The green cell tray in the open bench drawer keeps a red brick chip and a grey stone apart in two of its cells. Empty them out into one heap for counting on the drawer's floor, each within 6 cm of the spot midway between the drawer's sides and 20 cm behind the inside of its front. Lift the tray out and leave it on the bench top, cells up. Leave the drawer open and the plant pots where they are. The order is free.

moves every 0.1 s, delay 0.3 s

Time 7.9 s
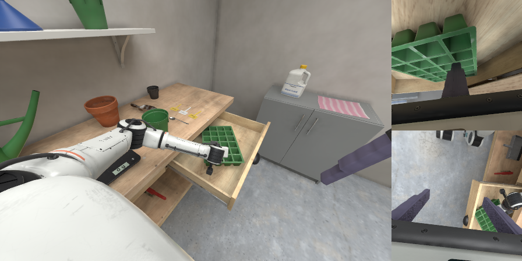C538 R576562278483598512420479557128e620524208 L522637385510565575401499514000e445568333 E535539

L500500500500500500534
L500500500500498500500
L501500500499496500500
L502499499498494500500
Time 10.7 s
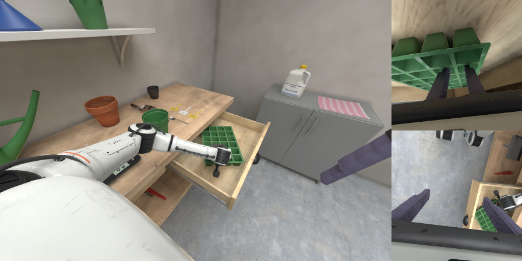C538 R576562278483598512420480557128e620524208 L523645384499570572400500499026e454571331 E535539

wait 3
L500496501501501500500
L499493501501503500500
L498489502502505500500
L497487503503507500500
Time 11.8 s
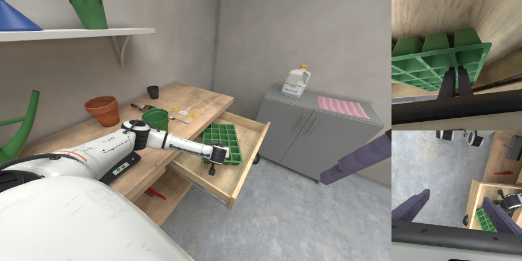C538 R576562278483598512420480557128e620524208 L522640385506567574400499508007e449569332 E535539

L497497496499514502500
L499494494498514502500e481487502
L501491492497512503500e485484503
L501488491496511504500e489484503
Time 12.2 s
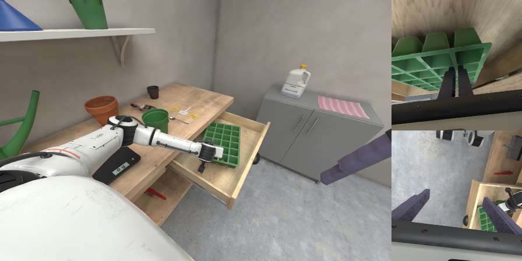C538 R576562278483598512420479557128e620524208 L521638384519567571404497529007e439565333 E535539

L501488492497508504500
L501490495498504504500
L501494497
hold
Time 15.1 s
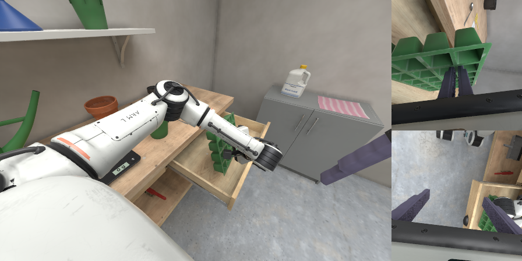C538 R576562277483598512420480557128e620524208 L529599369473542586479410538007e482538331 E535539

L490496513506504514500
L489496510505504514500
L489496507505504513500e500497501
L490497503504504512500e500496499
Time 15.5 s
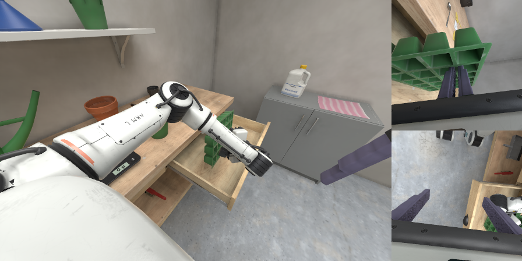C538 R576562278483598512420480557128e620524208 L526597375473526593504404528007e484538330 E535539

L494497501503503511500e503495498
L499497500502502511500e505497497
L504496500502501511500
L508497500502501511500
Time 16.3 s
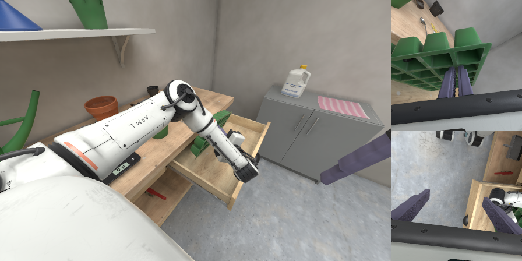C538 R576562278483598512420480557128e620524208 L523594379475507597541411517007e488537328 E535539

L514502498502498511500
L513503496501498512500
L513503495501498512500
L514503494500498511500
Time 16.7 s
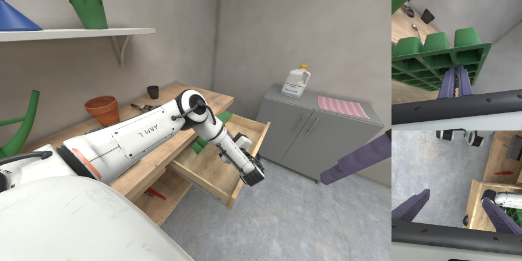C538 R576562277483598512420480557128e620524208 L528595378474499596556418514007e495542323 E535539

L514503493499498512500e509516488
L513503492498498512500e505517491
L511503492498499511500e504514492
L509502493498499509500e503511493
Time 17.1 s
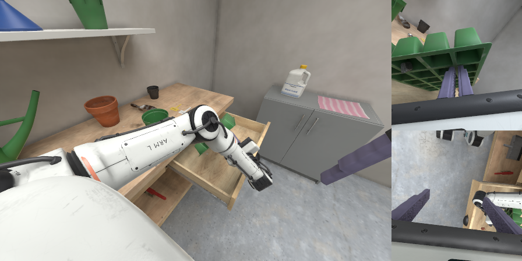C538 R576562277483598512420480557128e620524208 L534596376470493595569430516007e501548316 E535539

L506502495499499507500e502508494
Le501503497
L501500500500501501500
hold
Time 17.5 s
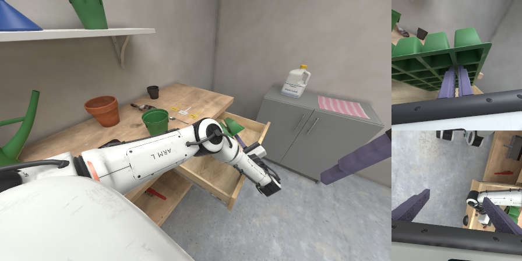C538 R576562278483598512420480557128e620524208 L539597373469491595579443521007e504554312 E535539

L500500500
hold
hold
hold
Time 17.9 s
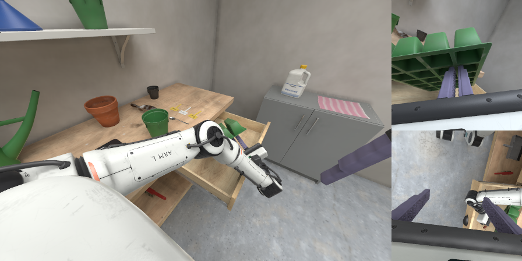C538 R576562277483598512420480557128e620524208 L540598373469490595581446521007e504555312 E535539

L501497505501500497500
L501494510501500494500e496501505
L501490515501499489500e491500509
L500487519501499485500e492494510
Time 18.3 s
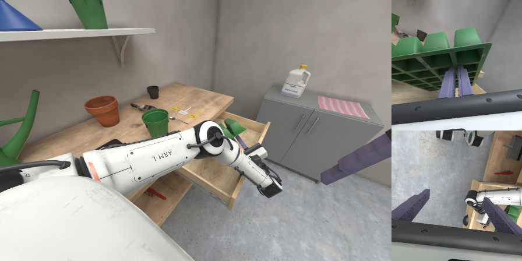C538 R576562278483598512420480557128e620524208 L540598373469490595581446521007e504555312 E535539

L498483519501499481500
L495481517501498478500
L492481513500497476500
L489481510500496475500e486478516
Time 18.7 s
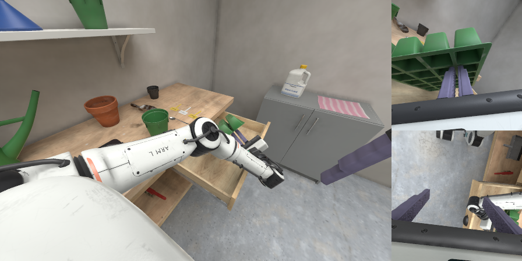C538 R576562277483598512420480557128e620524208 L540594379467495594571433521007e501554315 E535539

L488483507501495476500e487479513
L488485504501494476500
L487487503500494476500
L486489503500494476500
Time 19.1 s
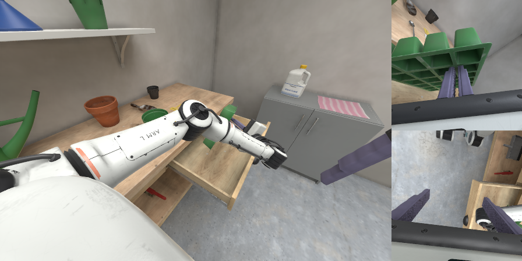C538 R576562278483598512420480557128e620524208 L537585385463507593541412523007e495545322 E535539

L485490504500493476500
L484492505499493476500
L483494508499494476500
L482495511499494477500
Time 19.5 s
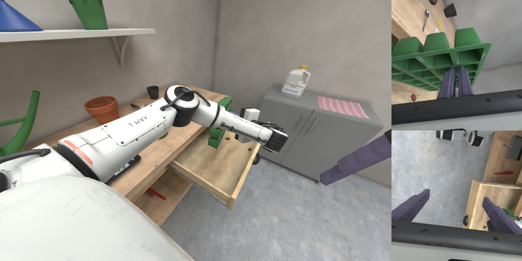C538 R576562277483598512420480557128e620524208 L531580386461521589504403525007e487539328 E535539

L482497513498494477500
L483499514498494476500e469495510
L485501517498493476500e470497508
L486503520497493476500
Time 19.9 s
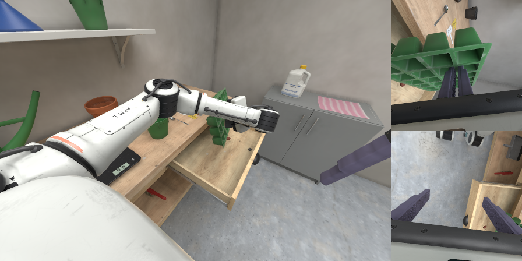C538 R576562277483598512420479557128e620524208 L524577390463537585466409525007e475537334 E535539

L487506523498493476500
L488509525499493477500
L490511528500493477500
L489514532500493477500
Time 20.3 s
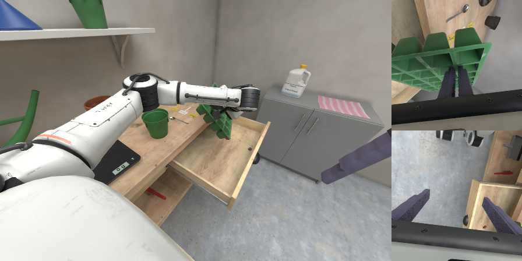C538 R576561278483598512420479557128e620524208 L517577397472553580432430523007e461536338 E535539

L485515537499492477500
L481515540498493479500
L479514542498495482500
L478513543499496485500
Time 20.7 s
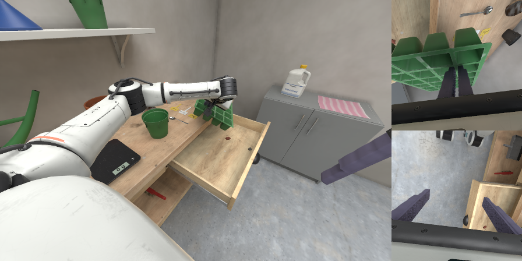C538 R576561278483598512420479557128e620524208 L512582410484562577410459514007e450540339 E535539

L477513543499497488500
L477514542499498490500
L475516540499498492500
L474519537500498495500
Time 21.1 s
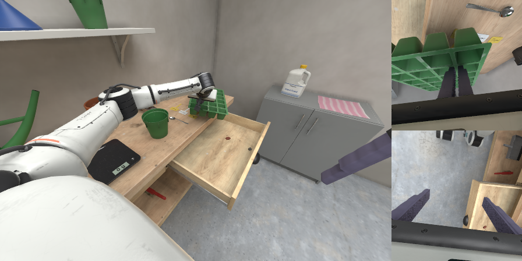C538 R576561278483598512420480557128e620524208 L503588428495568573401487506007e442545339 E535539

L475522531500498498500
L478524523500498500500
L488520512
L497515503
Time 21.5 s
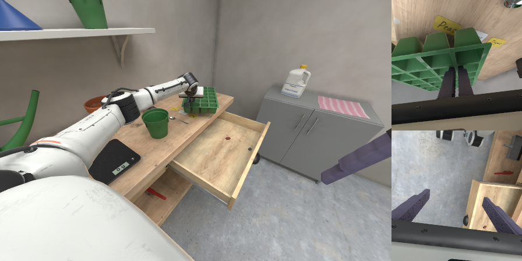C538 R576561278483598512420480557128e620524208 L491595446501570572400499502007e444548338 E535539

hold
L501502499
hold
hold
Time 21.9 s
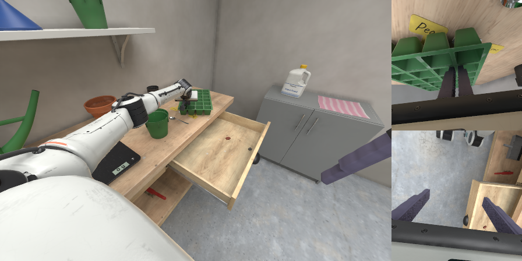C538 R576561277483598512420480557128e620524208 L485604453500570572400500500007e450551338 E535539

L500501500500500500540
L500501500500500500540
L500501500500500500540
L500501500500500500540
L500500500500500500538
hold
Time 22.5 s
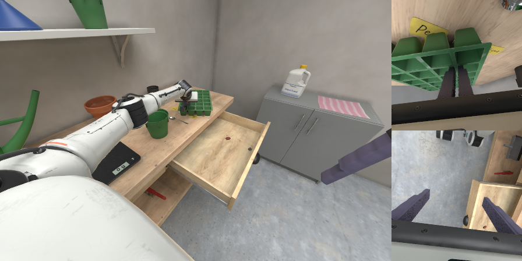C538 R576561278483598512420480557128e620524208 L485604452500570572400500500007e450551338 E535539

hold
hold
L500499501
L498494500
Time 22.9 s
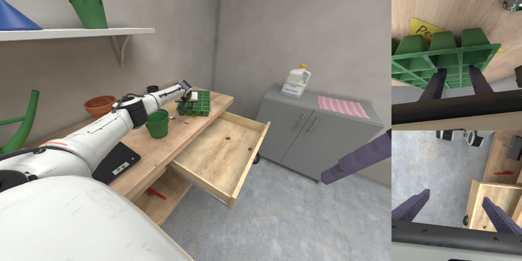C538 R576561278483598512420480557128e620524208 L485605452500570572400500500053e450551338 E535539

L498488497
L500481491e482491501
L507476485501501500500e478489501
L518478478502503500500
L528483472503505500500
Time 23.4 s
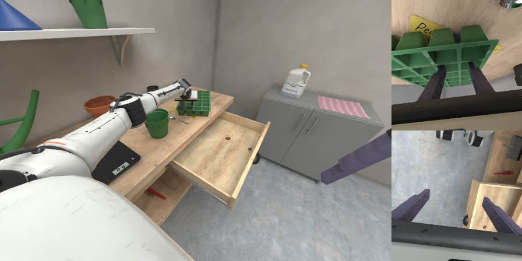C538 R576561278483598512420480557128e620524208 L484602452500570572400500500053e447550338 E535539

L533488468504506501500
L534493467505506501500
L536498467504507500500e495502499
L537503468503508500500e500502500
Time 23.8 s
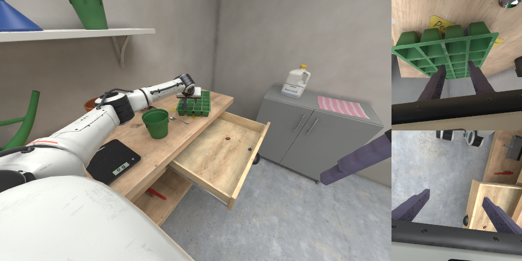C538 R576562278483598512420480557128e620524208 L492593442503567574400500505053e438548338 E535539

L538505470503509500500e503504500
L541508472503511500500
L543511476502513499500
L545513480501515499500
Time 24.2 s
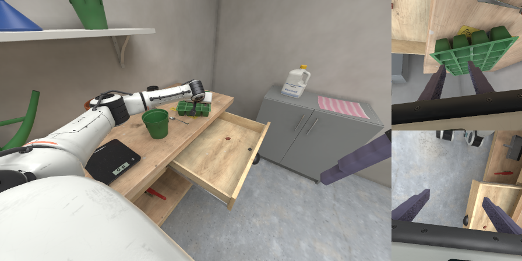C538 R576562278483598512420480557128e620524208 L508591428511562578401498515053e436549337 E535539

L546516486500516499500
L546517491500516499500e518505500
L542516494501514498500
L536513497501512498500
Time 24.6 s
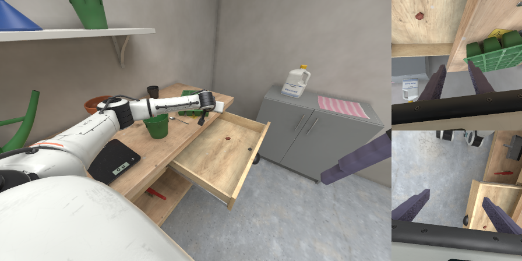C538 R576562278483598512420480557128e620524208 L527596417526559576406498534053e439552337 E535539

L526511498500509499500
L516507499500506499500
L508503500
hold
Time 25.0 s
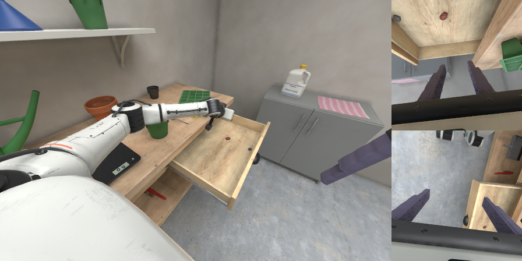C538 R576562278483598512420480557128e620524208 L545603414543558569415499553053e448555337 E535539

hold
hold
hold
hold
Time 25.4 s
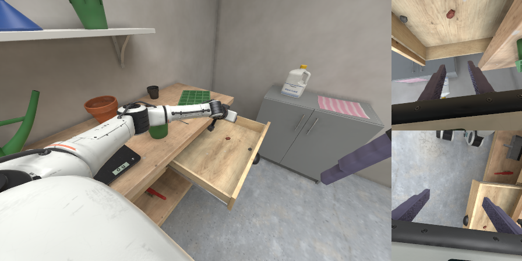C538 R576562278483598512420480557128e620524208 L550605414547558567418500558053e451556337 E535539

L500500500e500490502
Le502482504
Le501480503
Le503480503
Le503480502
Le504480501
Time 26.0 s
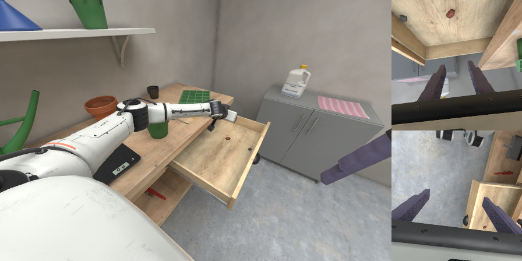C538 R576562278483598512420480557128e620524208 L550605414547557567418500557053e451552338 E535539

L500500499e507479501
Le507479500
Re500501500 Le508481499
Le510482499
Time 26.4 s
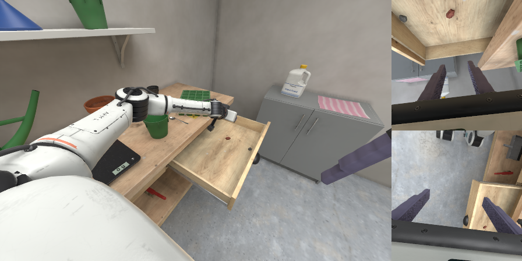C538 R576562278483598512420480557128e620524208 L550604414547557567418500557053e453544339 E535539

Le508487499
hold
hold
hold
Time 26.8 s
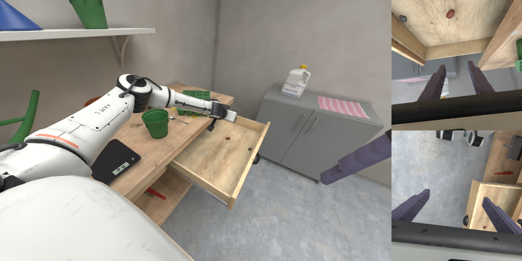C538 R576562277483598512420480557128e620524208 L550605414547557567418500557053e456535338 E535539

R500501500 L500501500
R500504500e500504500 L500504500e500503500
R500510500e500510500 L500510500e500509500
R500516500e500516500 L501516500e500516500
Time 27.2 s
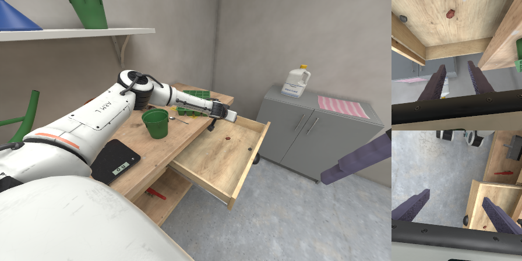C538 R576562278483598512420480557128e620524208 L550605414547558567418500557053e457534338 E535539

R500521500e500520499 L500522500e500521500
R500525500e501523499 L500526500e500524500
R500522500e501520499 L500521500e500521500
R500517500e500516499 L500516500e500516500
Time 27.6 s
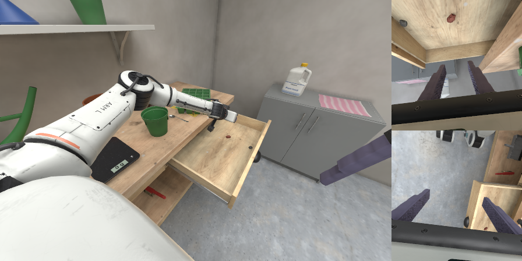C538 R576562278483598512420480557128e620523208 L550605414547558567418500557053e457533338 E535539

R500517500e500518500 L500517500e500517500
R500518500e500518500 L500518500e500518500
R500517501e500517500 L500517500e500517500
R500518500e500518500 L500518500e500518500
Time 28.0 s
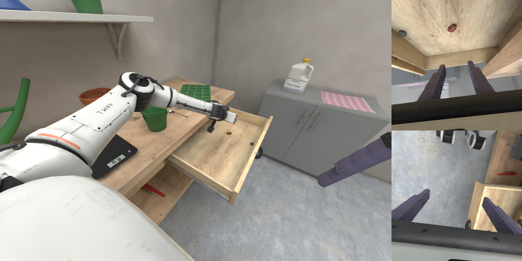C538 R576564277483598512420480557128e621524208 L550607414547558567418500557053e457534338 E535539

R500517500e500518500 L500517500e500517500
R500517500e500518500 L500517500e500518500
R500518500e500519500 L500518500e499519500
R500520500e500520500 L500520500e500520500
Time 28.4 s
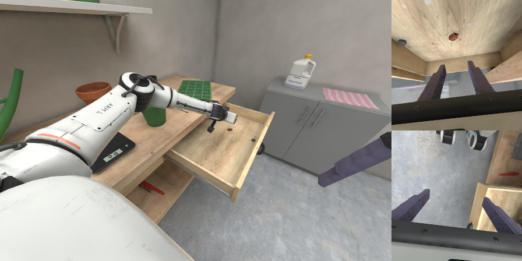C538 R576564277483598512420480557128e621524208 L550607414547558567418500557053e458534338 E535539

R500520500e500520500 L500520500e500520500
R500520500e500520500 L500520500e500519500
R500519500e500519500 L500519500e500519500
R500517500e500518500 L500516500e500517500
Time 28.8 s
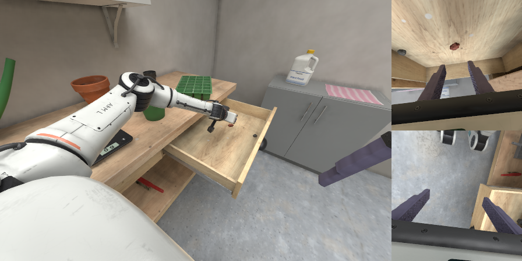C538 R576564278483598512420480557128e621524208 L550606414547558567418500557053e457534338 E535539

R500512500e499515501 L500512500e499514500
R500506500e499509501 L500506500
hold
hold
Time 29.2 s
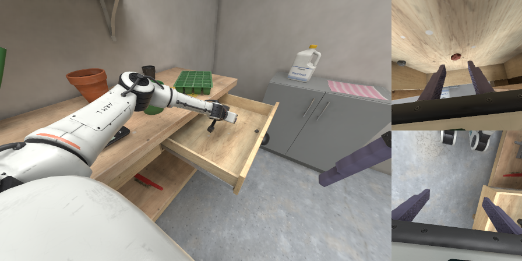C538 R576563277483598512420480557128e621524208 L550606414547558567418500557053e457534338 E535539

hold
L500502500
hold
L502503502500501500500
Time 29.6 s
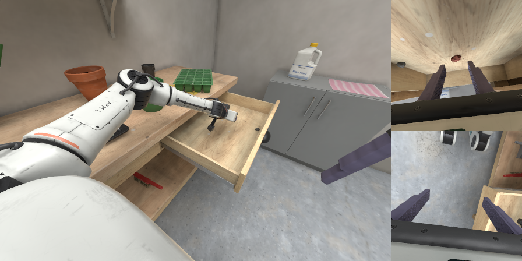C538 R576561278483598512420480557128e620524208 L550604414547558567418500557053e457533338 E535539

L505506506500502500500
L508510512500503500500
Re500500500 L510513516501504500500e516516497
L510513514501504500500e515519497
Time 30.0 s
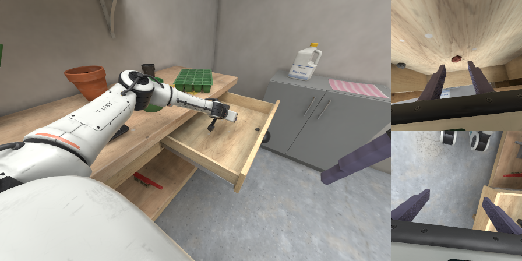C538 R576562278483598512420480557128e620524208 L550605415548558566419500558053e458534338 E535539

L509511511500503500500e513518496
L505506508
hold
L500500501
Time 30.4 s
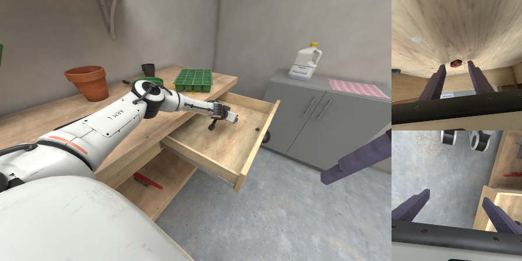C538 R576562277483598512420480557128e620524208 L554611421551557564422500563053e464540337 E535539

hold
L500500500500500500460
L500500500500500500460
L500500501501500500460
L500500501501500500460
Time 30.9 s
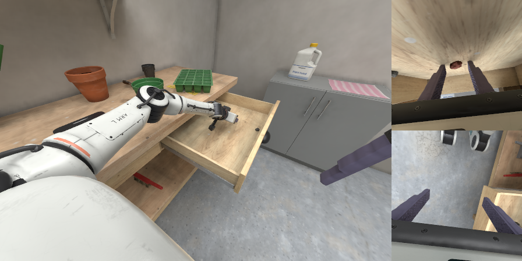C538 R576562277483598512420480557128e620524208 L555612422552558563423500563053e467543336 E535539

L500500500
hold
hold
hold
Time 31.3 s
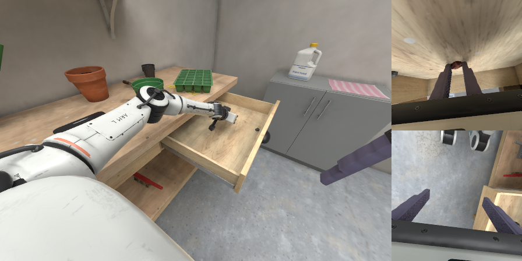C538 R576562277483598512420480557128e620524208 L555612422552557564423499563025e467544336 E535539

hold
L498492498
L494485494
L486483487499499500500
L479486479499497500500
L474493475500496500500
